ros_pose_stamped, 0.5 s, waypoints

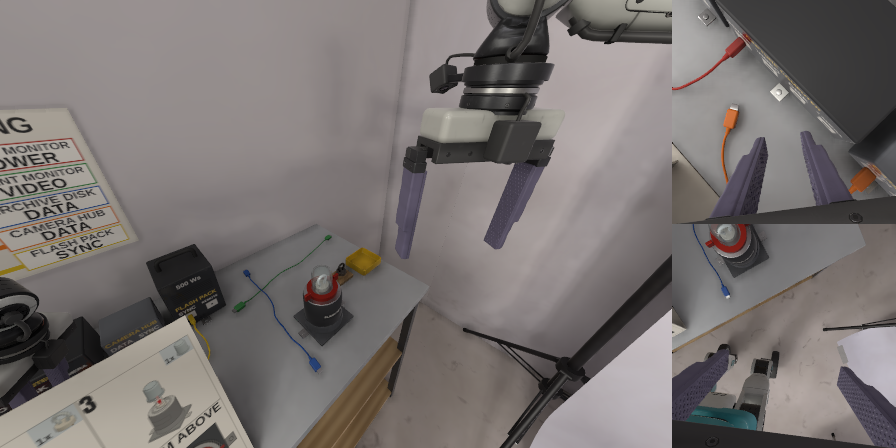R 386 -211 1210, 0 0 -100, 0 -100 0, 128. L 442 497 887, 0 28 -96, 100 1 1, 40. Base. Camera 159 -14 1391, 85 -13 -51, -16 -99 0
right_pose: {position: {x: 0.3864, y: -0.2111, z: 1.2096}, orientation: {x: -1.000, y: 0.000, z: 0.000, w: 0.000}}
right_gripper: {position: 0.1280}
left_pose: {position: {x: 0.4416, y: 0.4968, z: 0.8867}, orientation: {x: -0.696, y: -0.704, z: -0.102, w: 0.099}}
left_gripper: {position: 0.0397}
base: {forward: 0.0000, left: 0.0000, turn_left: 0.000}

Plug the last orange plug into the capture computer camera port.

right_pose: {position: {x: 0.3866, y: -0.2111, z: 1.2098}, orientation: {x: -1.000, y: 0.000, z: 0.000, w: 0.000}}
left_pose: {position: {x: 0.4352, y: 0.5019, z: 0.8847}, orientation: {x: -0.672, y: -0.727, z: -0.097, w: 0.102}}
